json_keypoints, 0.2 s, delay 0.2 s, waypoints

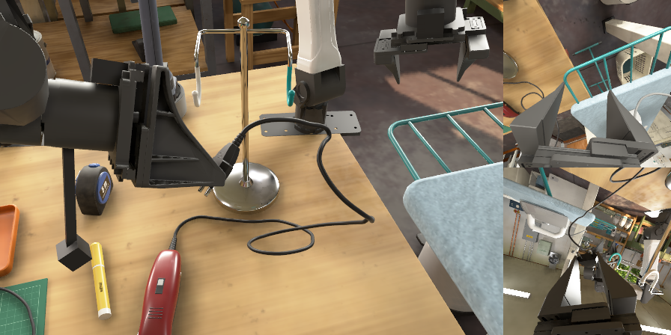R 444 118 983, -18 93 -33, -80 -33 -50, 34. L 226 423 941, 22 17 -96, 33 91 24, 75. Camera 737 144 1288, -70 4 -71, 6 100 0
{"right": {"points": [464.7, 6.4, 1022.2, 465.2, 126.6, 996.1, 422.0, 108.7, 969.0]}, "left": {"points": [200.0, 401.8, 1056.2, 241.4, 466.0, 952.2, 210.3, 379.2, 929.6]}}

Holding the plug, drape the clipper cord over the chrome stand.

{"right": {"points": [446.9, 19.0, 1010.8, 425.5, 138.9, 996.3, 387.3, 118.3, 970.4]}, "left": {"points": [200.2, 401.4, 1056.1, 241.7, 465.9, 952.2, 211.2, 378.8, 929.5]}}
